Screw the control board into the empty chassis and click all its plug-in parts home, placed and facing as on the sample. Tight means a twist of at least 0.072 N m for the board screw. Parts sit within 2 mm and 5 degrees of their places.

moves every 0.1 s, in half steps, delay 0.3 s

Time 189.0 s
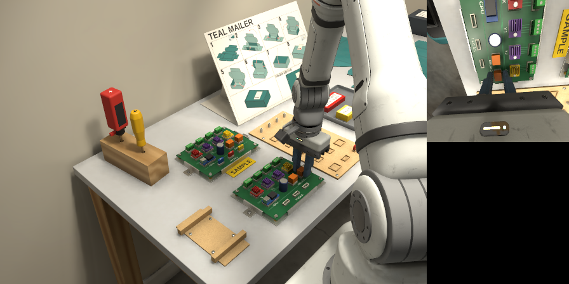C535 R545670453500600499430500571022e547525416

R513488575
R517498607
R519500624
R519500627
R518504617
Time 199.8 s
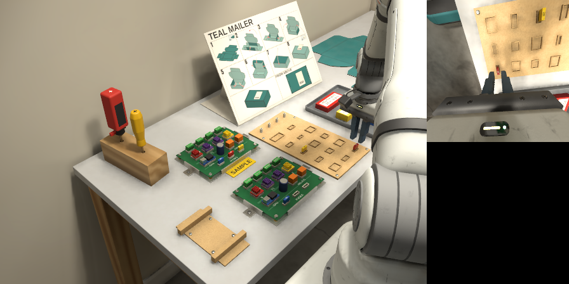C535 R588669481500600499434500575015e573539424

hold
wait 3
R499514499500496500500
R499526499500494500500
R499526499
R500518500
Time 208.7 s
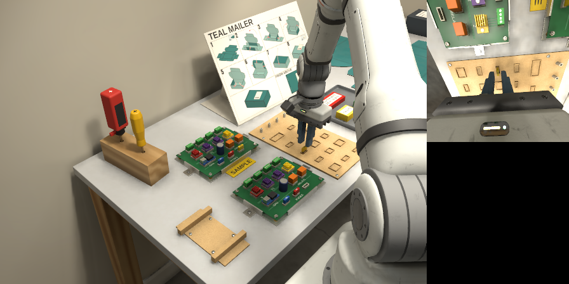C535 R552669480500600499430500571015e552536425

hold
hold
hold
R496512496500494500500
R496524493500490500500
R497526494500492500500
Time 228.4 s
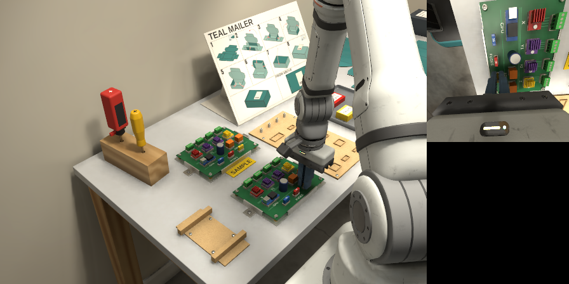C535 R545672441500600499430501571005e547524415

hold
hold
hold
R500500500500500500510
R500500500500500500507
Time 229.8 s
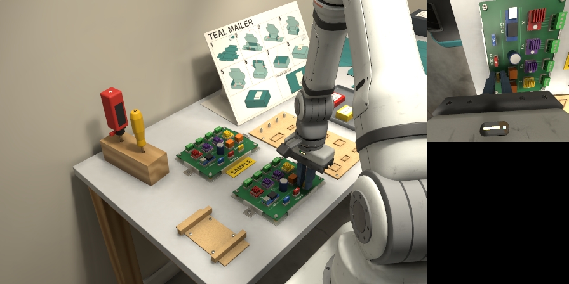C535 R545672441500600499430501571012e547524415

R491446503500500500540
R476426506500500500540
R460416507500500500540
R453422508500500500538
R459436508
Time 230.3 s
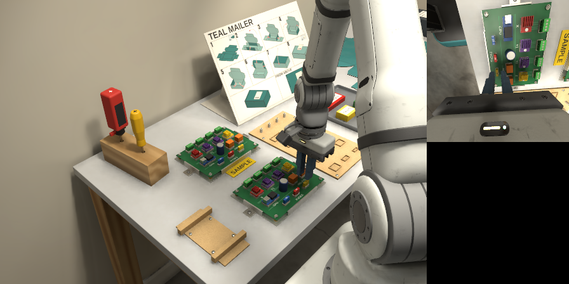C535 R543660441500600500430500571022e546516406

R476456506
R491474503
R499488501
hold
hold
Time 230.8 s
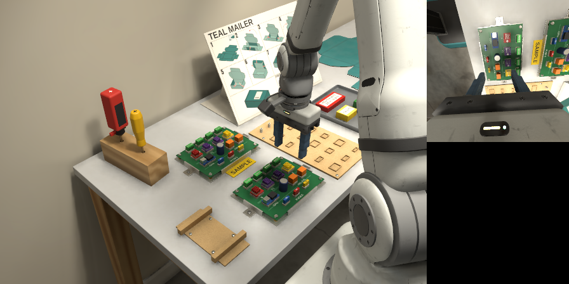C535 R534644443500600500430500572060e543508394

hold
hold
hold
hold
hold
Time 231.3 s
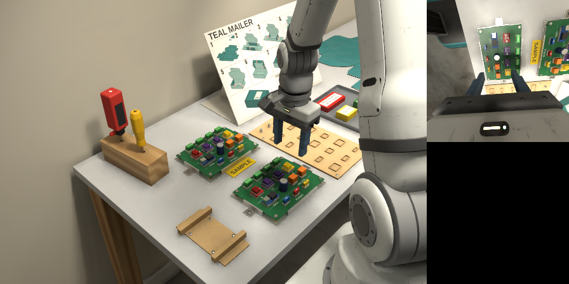C535 R534644443500600500430500571060e543508394

hold
hold
hold
hold
hold
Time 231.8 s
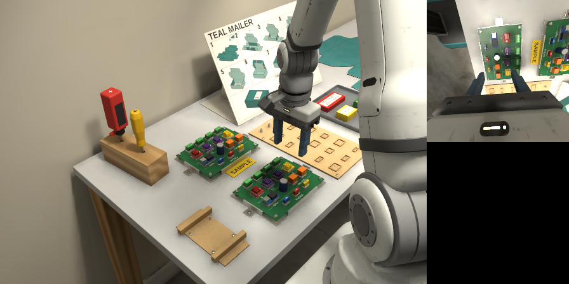C535 R534644443500600500430500571060e543508394

done
